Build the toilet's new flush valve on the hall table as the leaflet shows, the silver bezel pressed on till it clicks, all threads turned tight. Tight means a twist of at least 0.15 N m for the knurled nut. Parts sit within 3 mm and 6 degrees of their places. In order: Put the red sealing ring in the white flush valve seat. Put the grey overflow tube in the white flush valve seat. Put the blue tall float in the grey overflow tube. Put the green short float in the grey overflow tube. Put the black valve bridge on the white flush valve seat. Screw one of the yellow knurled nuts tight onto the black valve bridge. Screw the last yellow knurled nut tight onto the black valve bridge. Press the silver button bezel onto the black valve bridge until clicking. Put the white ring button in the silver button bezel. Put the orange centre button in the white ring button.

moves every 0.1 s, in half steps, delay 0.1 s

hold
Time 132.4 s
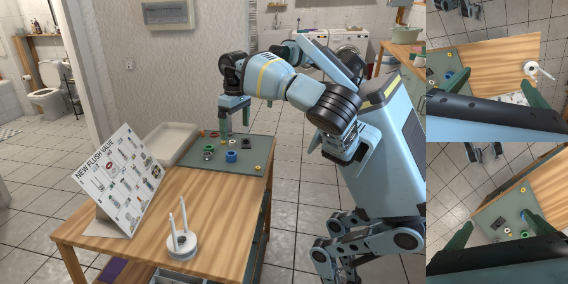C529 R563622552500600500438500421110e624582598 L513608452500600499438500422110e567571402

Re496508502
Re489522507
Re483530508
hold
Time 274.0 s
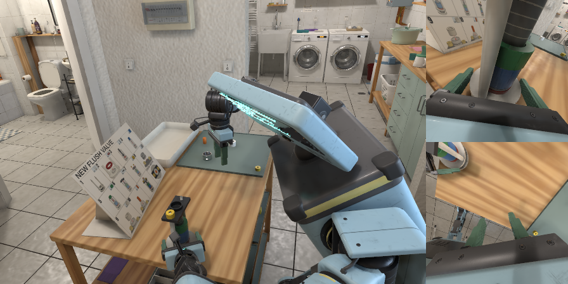C529 R502639466499600500456500590049e537602537 L463683417475530592597500526100e498638297

R561506592500466500500
R562508590500466500500
R563508593501464498500
R559508588503466499500
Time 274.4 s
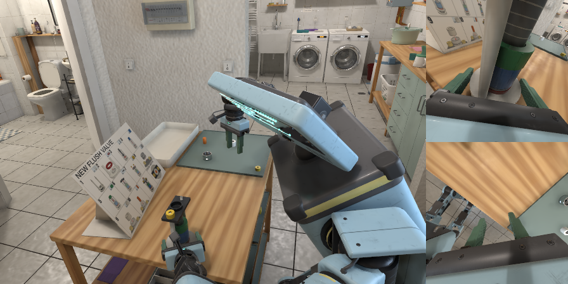C529 R516641486499600499434500575049e559614547 L463683417475530592597500526100e498638298

R540506560503476499500
R522504533501488498500
R512504519501494498500
R510504518501494498500
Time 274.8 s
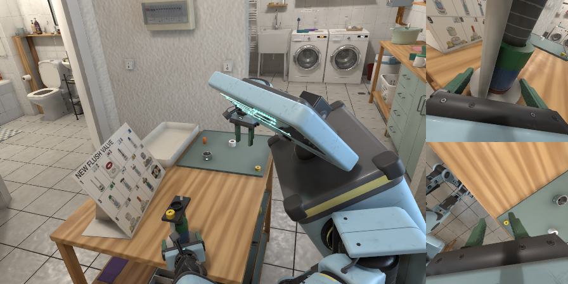C529 R523642497500600499423500564049e570621549 L463683417475530592597500526100e498638298

R510502518501494498500
R511502516500494500500
R511502516499494502500
R511502516500494500500e529500499 Le498500499
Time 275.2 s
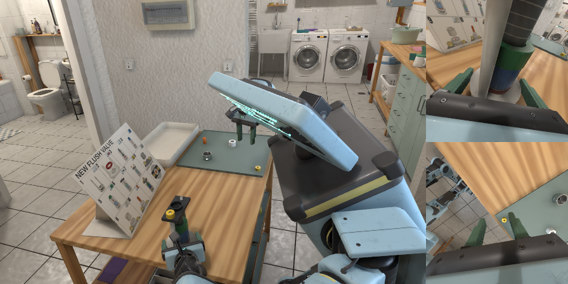C529 R526642501500600499420500561049e574624550 L463683417475530592597500526100e498638298

R511502516501492498500e530496497
R512502519501492498500
R521502531502488501500
R538506556502478501500
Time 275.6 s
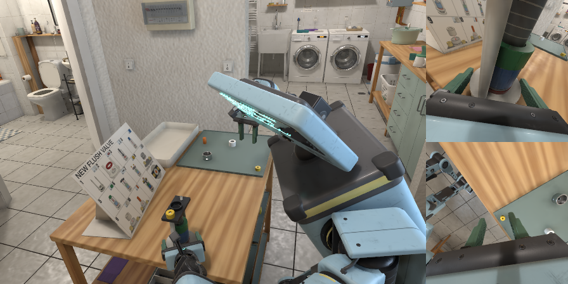C529 R528643505500600499417501556049e581624549 L463683417475530592597500526100e498638298

R553516577500470500500e628502475
R556528584500468500500e645486460
R549546573502472501500e630474449
R528574543502484501500e592468453
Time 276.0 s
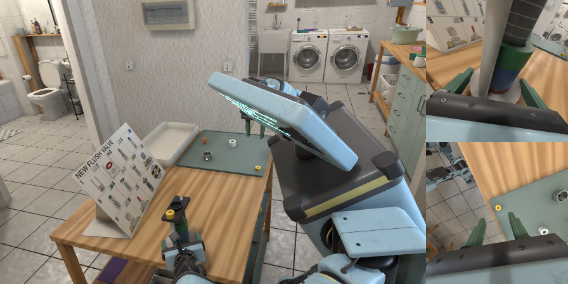C529 R539647521500600499407500538049e610622542 L463683417475530592597500526100e498638298

R509596515
R501600503500498500500
R500590500
R499572497
